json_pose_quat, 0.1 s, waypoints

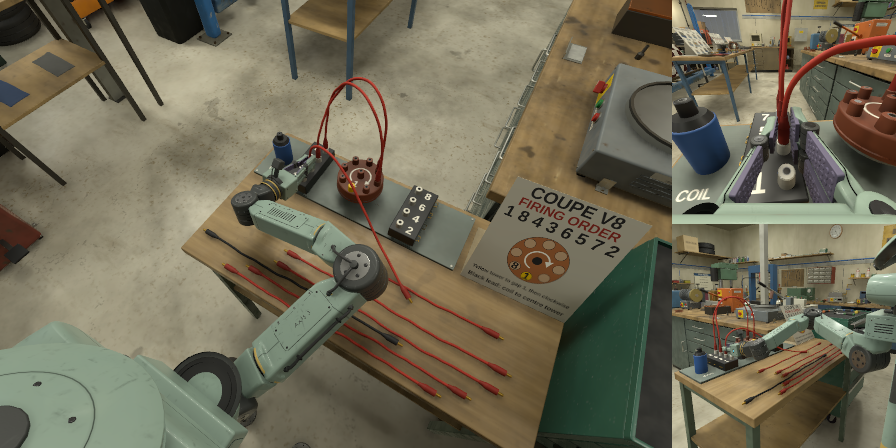R 828 212 101, 98 -6 -20, -7 -100 0, 15. Base. Camera 320 -214 851, 42 27 -86, 53 -85 -1
{"arm": {"position": [0.828, 0.212, 0.101], "rotation": [0.020, 0.774, -0.026, 0.632], "gripper": 0.015}, "base": [0.000, 0.000, 0.000]}

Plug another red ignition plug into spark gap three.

{"arm": {"position": [0.828, 0.211, 0.101], "rotation": [0.021, 0.774, -0.026, 0.632], "gripper": 0.021}, "base": [0.000, -0.001, 0.000]}
